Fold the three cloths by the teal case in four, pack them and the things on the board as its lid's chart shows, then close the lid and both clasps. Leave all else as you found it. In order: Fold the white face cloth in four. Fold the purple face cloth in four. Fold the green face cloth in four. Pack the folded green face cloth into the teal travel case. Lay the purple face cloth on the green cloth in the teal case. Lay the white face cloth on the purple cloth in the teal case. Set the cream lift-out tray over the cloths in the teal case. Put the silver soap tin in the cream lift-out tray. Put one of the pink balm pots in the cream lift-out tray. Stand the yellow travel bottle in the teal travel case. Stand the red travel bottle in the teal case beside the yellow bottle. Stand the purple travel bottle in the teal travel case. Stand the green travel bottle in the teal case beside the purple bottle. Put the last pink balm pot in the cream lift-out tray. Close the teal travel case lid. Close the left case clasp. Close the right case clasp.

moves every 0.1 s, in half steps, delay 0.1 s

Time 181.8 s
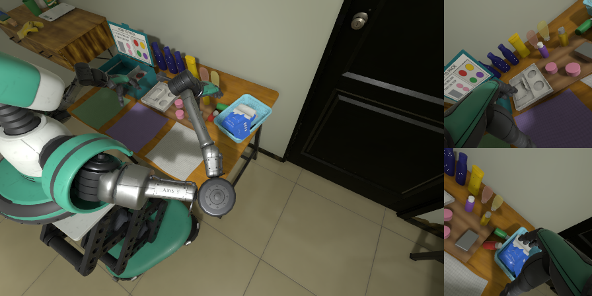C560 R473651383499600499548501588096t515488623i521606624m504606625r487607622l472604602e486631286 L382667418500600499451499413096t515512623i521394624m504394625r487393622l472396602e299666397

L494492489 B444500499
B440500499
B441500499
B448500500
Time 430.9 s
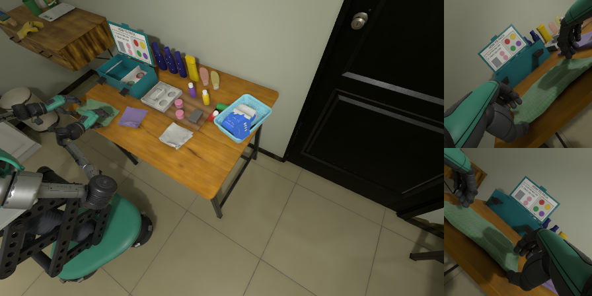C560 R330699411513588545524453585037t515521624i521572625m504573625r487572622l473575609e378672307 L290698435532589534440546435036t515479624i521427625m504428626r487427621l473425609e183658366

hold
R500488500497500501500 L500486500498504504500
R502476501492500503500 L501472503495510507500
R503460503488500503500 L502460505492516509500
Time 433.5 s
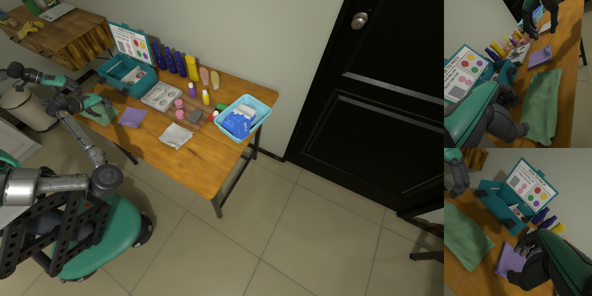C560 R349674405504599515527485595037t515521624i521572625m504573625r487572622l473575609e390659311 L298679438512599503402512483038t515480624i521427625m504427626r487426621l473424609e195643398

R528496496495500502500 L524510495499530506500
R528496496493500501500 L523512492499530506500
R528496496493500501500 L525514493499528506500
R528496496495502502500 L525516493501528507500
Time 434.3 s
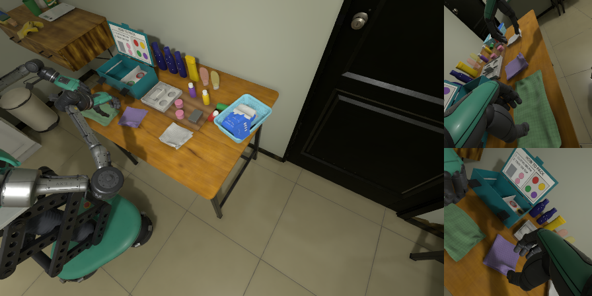C560 R359673404502600506528493596037t515521624i521572625m504573625r487572622l473575609e393656308 L307685435503600500403503522038t515480624i521427625m504427626r487426621l473424609e210650404

R526498496493500501500 L531534489500530504500
R528496496493500501500 L528546490500528500500
R528496496495500502500 L521554492500524500500
R521496496495500502500 L511550494500514500500
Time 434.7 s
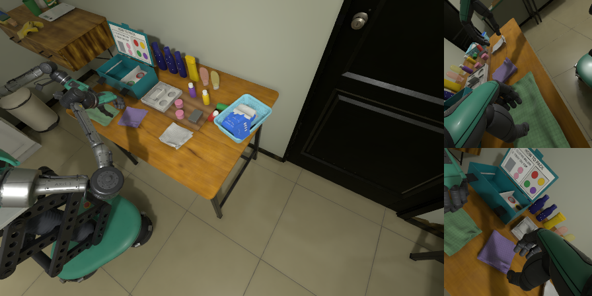C560 R365673403501600502528498596037t515521624i521572625m504573625r487572622l473575609e395653307 L313693433500600500409500542038t515480624i521427625m504427626r487426621l473424609e220653406

R514498497 L503538497500506500500
R507498499 L500522500
hold
hold
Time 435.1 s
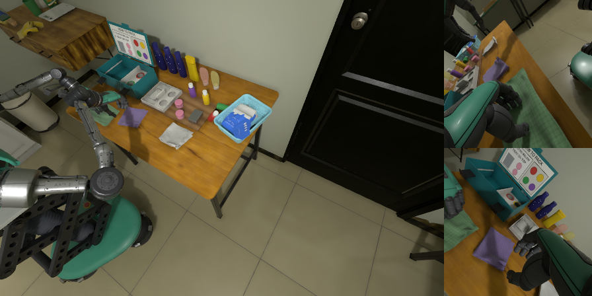C560 R368672402500600500528500596037t515521624i521572625m504573625r487572622l473575609e396652306 L315701433500600499413500549038t515480624i521427625m504427626r487426621l473424609e224656405

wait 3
L498502499
L498506499
L501506498
L501506498
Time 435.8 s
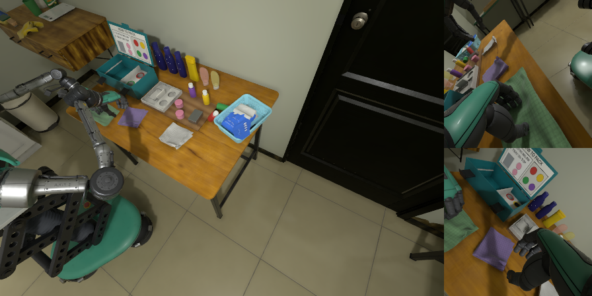C560 R368672402500600500528500596037t515521624i521572625m504573625r487572622l473575609e396652306 L315702433500600499412500548038t515480624i521427625m504427626r487426621l473424609e223656405

L500508500
hold
Lm500499500
Lm500498500
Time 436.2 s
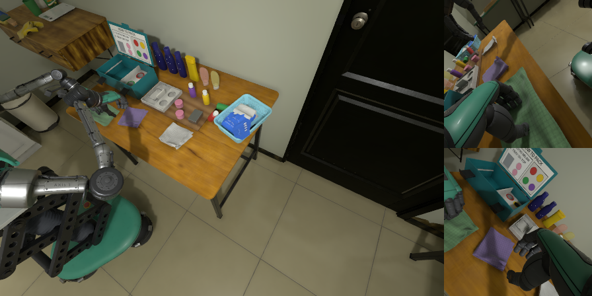C560 R368672402500600500528500596037t515521624i521572625m504573625r487572622l473575609e396652306 L315702433500600499412501548038t515480624i521427625m504428625r487426621l473424609e224656405

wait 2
Lt500495500i500504500m500504500r500505500l500506500
hold
L498506499500500500500t500495500i500505500
L498508499t500495500i500505500m500504500r500505500l500505500
Li500505500m500504500l500505500
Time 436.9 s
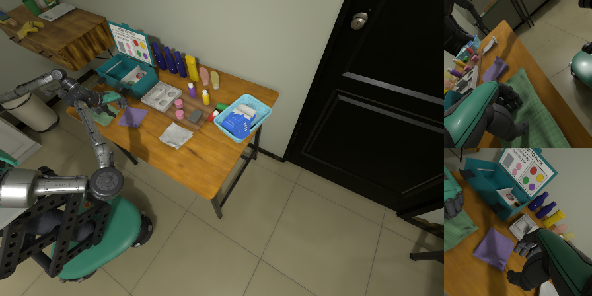C560 R368672402500600500528500596037t515521624i521572625m504573625r487572622l473575609e396652306 L315702433500600499412501548032t515477624i521430625m504430625r487431621l473430609e224656405

Lt500495500i500505500m500504501r500504500l500505500
L498506499t500495500i500505500m500504501r500505500l500505500
Lt500494500i500505500m500505500l500505500
Lt500494500i500505500m500506500r500505500l500505500
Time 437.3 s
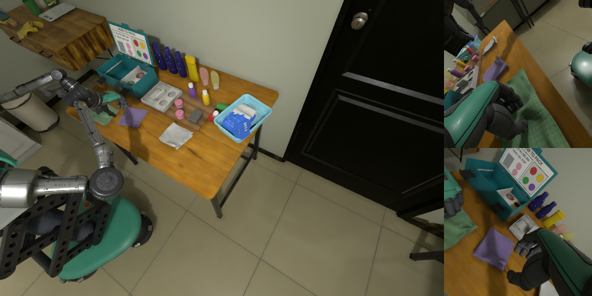C560 R368672402500600500528500596037t515521624i521572625m504573625r487572622l473575609e396652306 L315702433501600500412501548023t515473625i521435625m504435625r487436621l472436609e223656405

Lt500494500i500505500m500505500r500505500l500505500
Lt500494500i500505500m500505500r500505500l500505500
L500508500t500493500i500506500m500505500r500505500l500505500
Lt500493500i500506500m500505500r500505500l500505500
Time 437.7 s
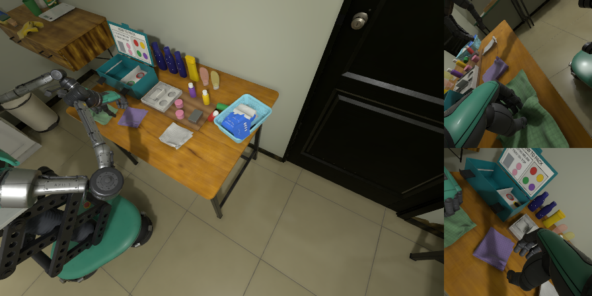C560 R368672402500600500528500596037t515521624i521572625m504573625r487572622l473575609e396652306 L315702433500600500412501548011t515468625i521442626m504442625r487443621l472443609e223656405

Lt500492499i500507500m500506500r500505500l500505500
L498508499t500497499i500507499m500506500r500505500l500505500
Li500508498m500506500r500505500l500504500
L498506499t501494499i500504499m500502499r500505500
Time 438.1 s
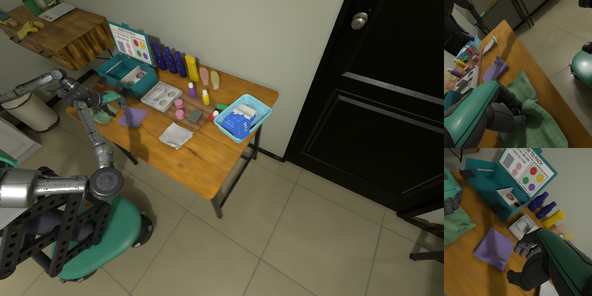C560 R368672402500600500528500596037t515521624i521572625m504573625r487572622l473575609e396652306 L315702433500600500412500548003t515465626i521447626m504448626r487449622l472449609e223656405

Lt502480494i499509496m501503497r500503500
L497508501t504467487i498515493m501506496
Lt505460480i497521490m501510494
hold
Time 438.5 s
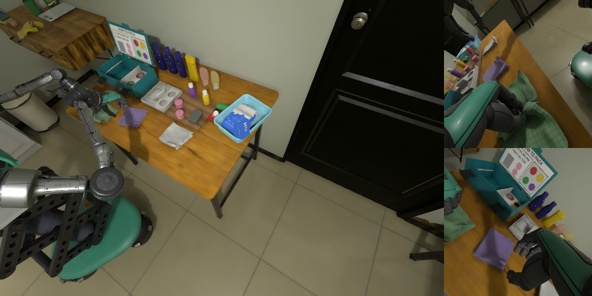C560 R368672402500600500528500596037t515521624i521572625m504573625r487572622l473575609e396652306 L315702433500600500412501548001t515464625i522448626m504448626r487453622l472451609e223656405

hold
hold
hold
L501496498
L501484498
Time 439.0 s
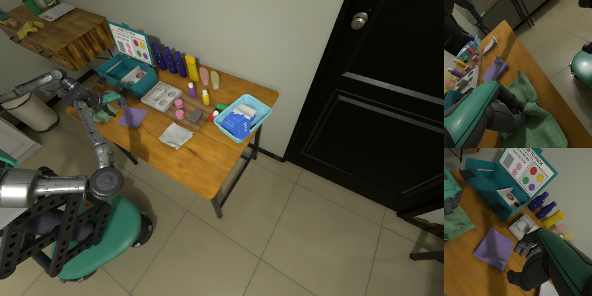C560 R368672402500600500528500596037t515521624i521572625m504573625r487572622l473575609e396652306 L315701433500600499412500548000t515463625i522449626m504448625r487453622l472451609e223656405

L503466499
L504452500
L507446499
L507446499
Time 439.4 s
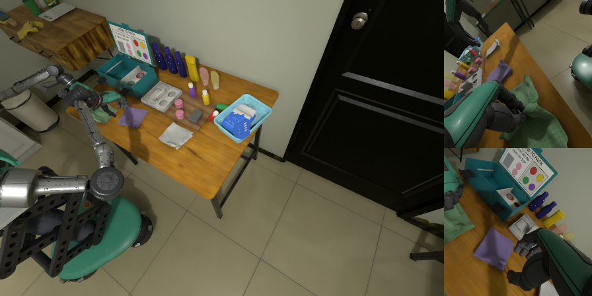C560 R368672402500600500528500596037t515521624i521572625m504573625r487572622l473575609e396652306 L316693432500600500412501548000t515463625i522448626m504448625r487453622l472451609e224654406

L510446498
L512446498
L516448498
L519450497
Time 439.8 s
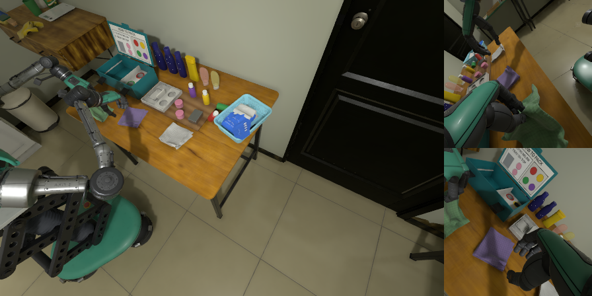C560 R368672402500600500528500596037t515521624i521572625m504573625r487572622l473575609e396652306 L317683432500600500413500548000t515463625i522448626m504448625r487453622l472451609e225652408

L522452494
L524454495
L522464494
L518474494
